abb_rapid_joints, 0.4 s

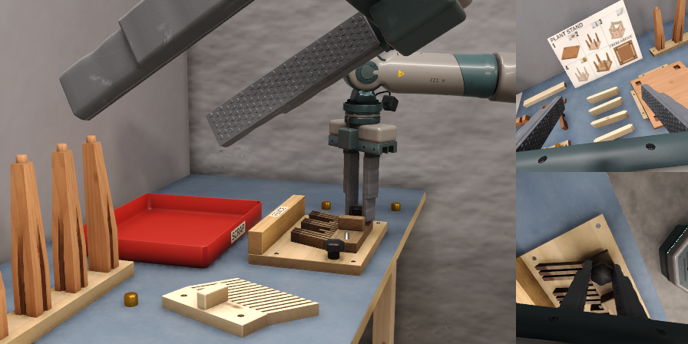R joints 96 45 -92 78 -86 93 145, 696 -367 54, 0 0 -100, -93 37 0, 33. L joints 8 87 50 137 -98 101 35, 436 507 351, 81 20 -55, 8 -97 -24, 128. Torso joints 565. Base. Camera 185 825 397, 51 -83 -20, -85 -52 0
T_ROB_R: MoveAbsJ [96.4,45.4,-92.4,78.3,-86.3,92.8,144.7], vmax, fine, tool0;
T_ROB_R: g_MoveTo 32.7;
T_ROB_L: MoveAbsJ [8.3,87.4,49.7,136.8,-98.2,100.8,34.8], vmax, fine, tool0;
T_ROB_L: g_MoveTo 128.0;
Set_torso [565.3];
Set_base [0.0,0.0,0.0];

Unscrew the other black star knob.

T_ROB_R: MoveAbsJ [96.0,45.5,-91.8,78.3,-86.6,93.1,121.3], vmax, fine, tool0;
T_ROB_R: g_MoveTo 22.4;
Set_base [-0.2,0.0,0.0];
